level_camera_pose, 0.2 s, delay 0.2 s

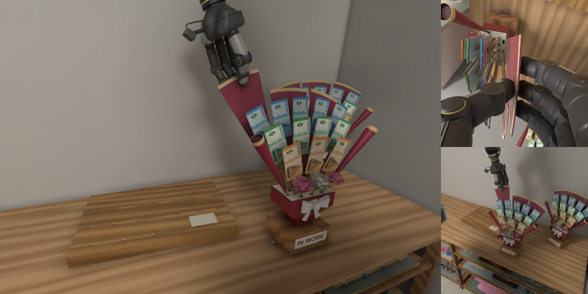R 50 38 646, 38 92 1, -43 17 89, 0, tips 0 -10 176, 30 10 178, 0 10 177, -30 9 178. Base. Camera 490, 1 33 94, 100 -3 0
R513509412538592501457517589000t500500500i500500500m500500500r500500500 B500500500

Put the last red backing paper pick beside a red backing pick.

R514510411539592501457518588000t500514493i500493497m500494498r500491496
